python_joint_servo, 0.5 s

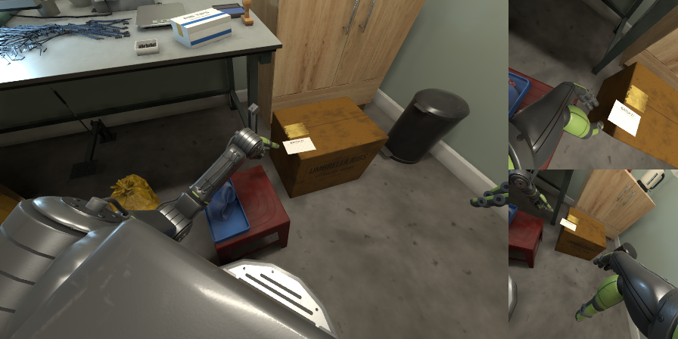R joints 100 84 -74 139 -89 75 -147, 343 -251 686, 0 0 -100, 91 41 0, 96, tips 15 -12 123, 21 106 124, 4 106 125, -13 107 122, -28 104 102. L joints 18 17 -15 98 6 -75 126, 578 219 427, 67 -51 -54, -16 -81 57, 31, tips 15 -24 125, 23 -70 125, 6 -70 125, -10 -40 66, -22 -40 59. Torso joints 22. Camera 85 33 982, 53 28 -80, 46 -89 0
right.servo_j([1.744, 1.475, -1.290, 2.420, -1.551, 1.303, -2.567])
right.gripper.move(0.096)
right.move_thumb(0.015, -0.012, 0.123)
right.move_index(0.021, 0.106, 0.124)
right.move_middle(0.004, 0.106, 0.125)
right.move_ring(-0.013, 0.107, 0.122)
right.move_little(-0.028, 0.104, 0.102)
left.servo_j([0.314, 0.301, -0.259, 1.718, 0.107, -1.309, 2.191])
left.gripper.move(0.031)
left.move_thumb(0.015, -0.024, 0.125)
left.move_index(0.023, -0.070, 0.125)
left.move_middle(0.006, -0.070, 0.125)
left.move_ring(-0.010, -0.040, 0.066)
left.move_little(-0.022, -0.040, 0.059)
torso.move(0.022)

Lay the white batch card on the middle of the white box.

right.servo_j([1.745, 1.474, -1.289, 2.419, -1.550, 1.303, -2.567])
left.servo_j([0.346, 0.208, -0.149, 1.605, 0.215, -1.322, 2.342])
left.move_ring(-0.010, -0.041, 0.066)
left.move_little(-0.021, -0.040, 0.059)
